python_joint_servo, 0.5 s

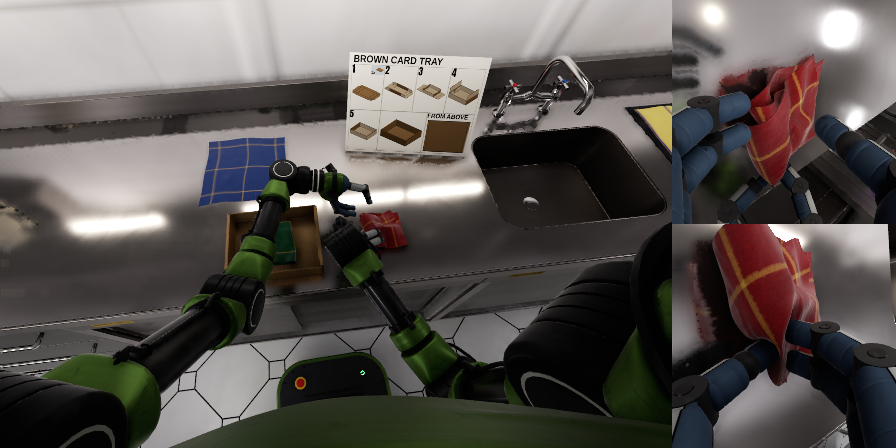R joints -29 -10 113 -13 -89 100, 453 -171 45, 42 -66 -62, 0 -68 73, 1, tips 0 -11 145, 12 7 146, -12 6 146. L joints -18 26 61 83 -79 95, 555 -147 70, -16 -66 -73, 0 -74 67, 43, tips 0 30 145, 12 -30 146, -12 -30 146. Torso joints 725. Base. Camera 99 -10 813, 48 -7 -88, -15 -99 0
right.servo_j([-0.498, -0.172, 1.981, -0.220, -1.548, 1.739])
right.gripper.move(0.001)
right.move_thumb(0.000, -0.011, 0.145)
right.move_index(0.012, 0.007, 0.146)
right.move_middle(-0.012, 0.006, 0.146)
left.servo_j([-0.319, 0.448, 1.062, 1.448, -1.371, 1.654])
left.gripper.move(0.043)
left.move_thumb(0.000, 0.030, 0.145)
left.move_index(0.012, -0.030, 0.146)
left.move_middle(-0.012, -0.030, 0.146)
torso.move(0.725)
base.move(0.000, 0.000, 0.000)

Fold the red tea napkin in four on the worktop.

right.servo_j([-0.487, -0.174, 1.977, -0.200, -1.538, 1.735])
right.gripper.move(0.000)
right.move_thumb(0.000, -0.001, 0.141)
right.move_index(0.012, 0.001, 0.143)
right.move_middle(-0.012, -0.001, 0.143)
left.servo_j([-0.322, 0.348, 1.157, 1.502, -1.353, 1.629])
left.gripper.move(0.042)
left.move_thumb(0.000, 0.031, 0.145)
left.move_index(0.012, -0.029, 0.146)
left.move_middle(-0.012, -0.028, 0.146)
